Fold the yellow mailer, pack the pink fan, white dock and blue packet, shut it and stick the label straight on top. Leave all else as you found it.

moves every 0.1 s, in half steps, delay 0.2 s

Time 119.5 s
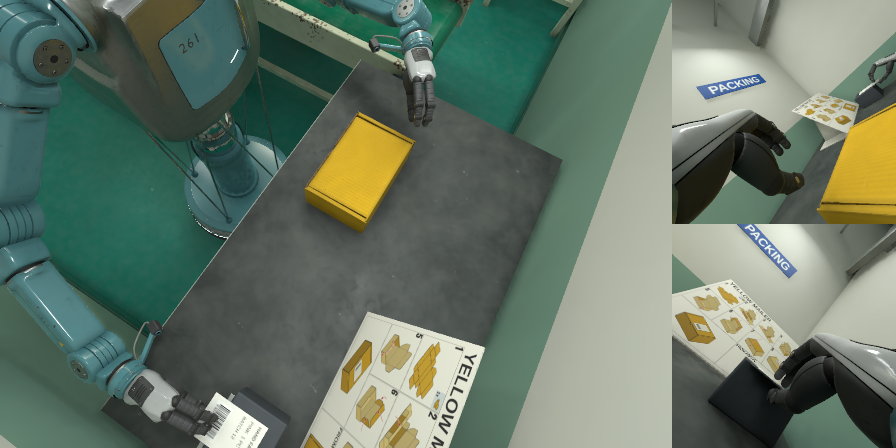C571 R452676217571557459549418471011t516532624i521559625m504557625e366643294 L550656363509571430491571570040t515481625i521426625m504426626e500658465

Rt499504500i500495500m500500499
Rt500504500i500495500
Rt500504500i500495500
Rt500504500i500500499
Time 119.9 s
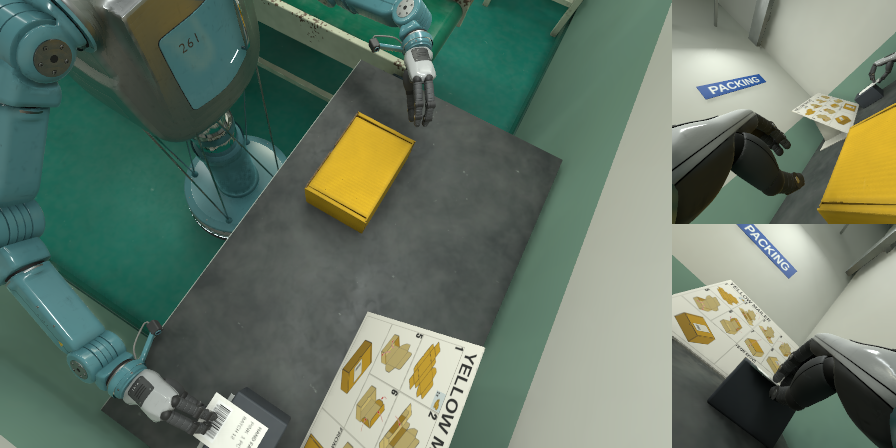C571 R452676217571557459549418471005t515535624i521555626m504556625e366643294 L550656363509571430491571570040t515481625i521426625m504426626e500658465

Rt500501500i500497499
Rt501505498i500494498m500499500
Rt501507497i500492497m500498499
Rt501508497i499492497
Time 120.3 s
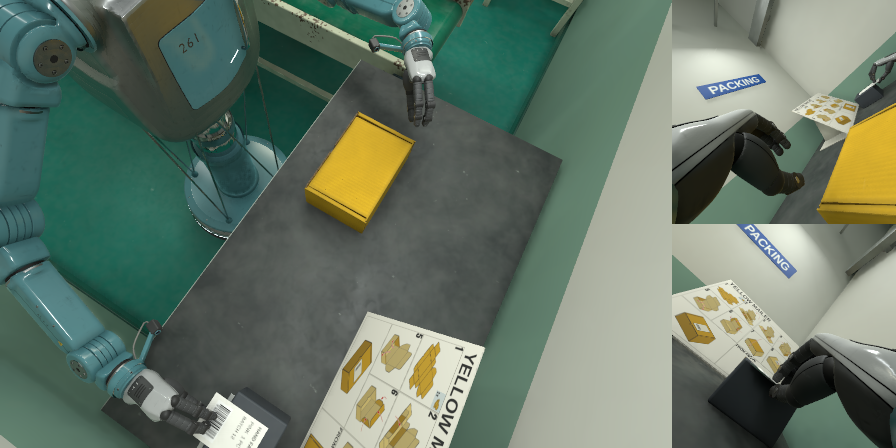C571 R452676217571557459549418471004t515536625i521555626m504556625e366643294 L550656363509571430491571570040t515481625i521426625m504426626e500658465

hold
Ri499492497
Rt501507498i500491497m500498499
L500500500
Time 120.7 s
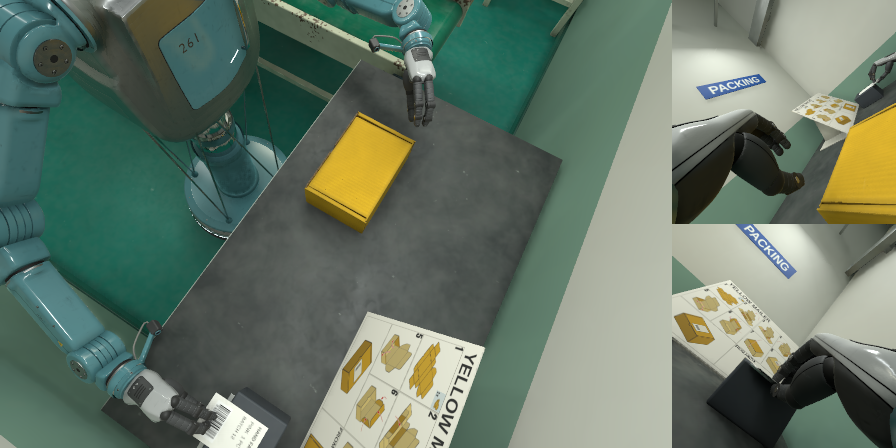C571 R452676217571557459549418471001t515539623i521554626m504555624e366643294 L550656363509571430491571570040t515481625i521426625m504426626e500658465

R502496499i499491497
R505480497 L499500498
R507466496m500499500
R509456495 L499500498
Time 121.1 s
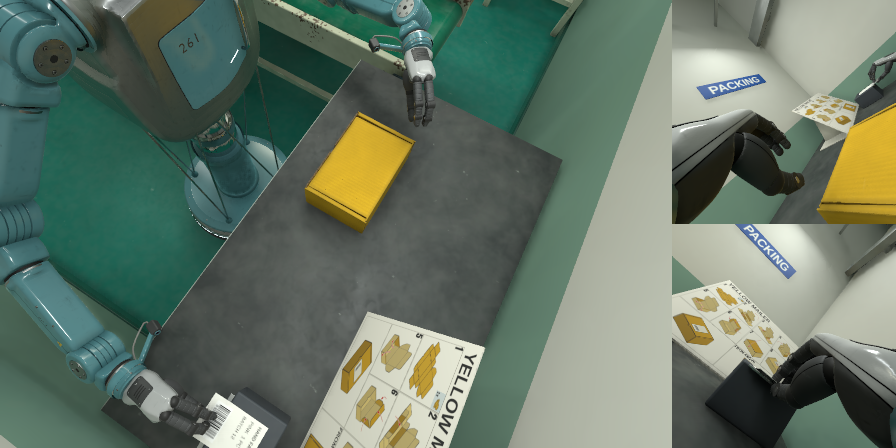C571 R452674217571557459549418471000t515540623i521552625m504554624e365642294 L550656363509571430491571570040t515481625i521426625m504426626e500658465

R507448496t501506498 L499500498
R505444497m500498499 L498500496
R505440497
R505438497 L499500498
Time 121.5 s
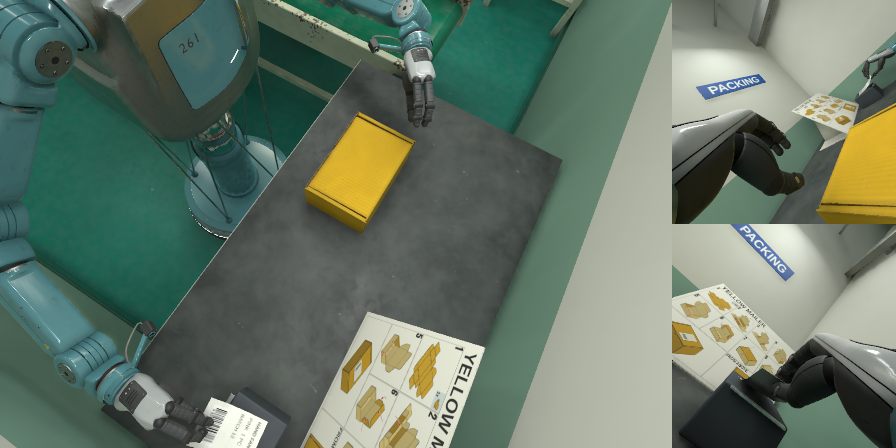C571 R454664216571557459549418471000t515540623i521551625m504554624e362638292 L549656362509571430491571570040t515481625i521426625m504426626e500658464

R507438501 L499500498
R511444508
R519458526 L499500498
R528476553 L499500498
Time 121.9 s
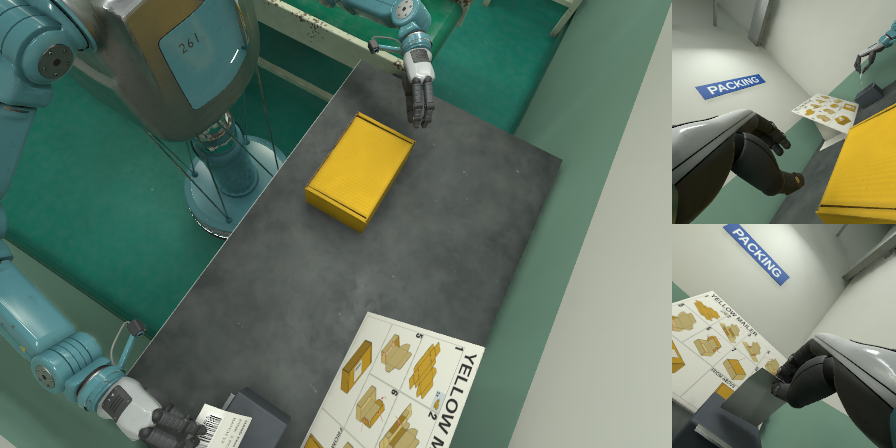C571 R456651216571557459549418471000t515540623i521551625m504554624e359631290 L549656362509571430491571570040t515481625i521426625m504426626e500658464

R537490573 L499500498
R540498583 L499500498
R543500588 L499500498
R544500590 L499500498
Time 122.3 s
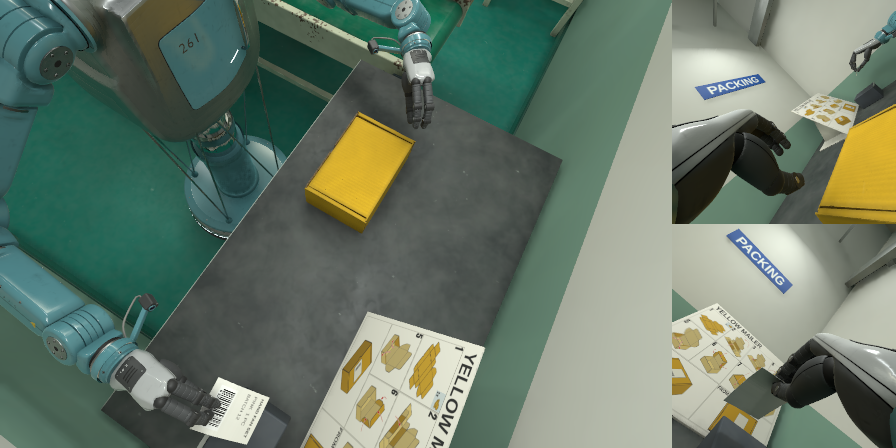C571 R463648230571557459549418471000t515540623i521551625m504554624e357638296 L549656361509571430491571570040t515481625i521426625m504426626e500658464

R544500590 L499500498
R543500588 L498500496
R543500588500500500500e527550542
R543500588 L499500498
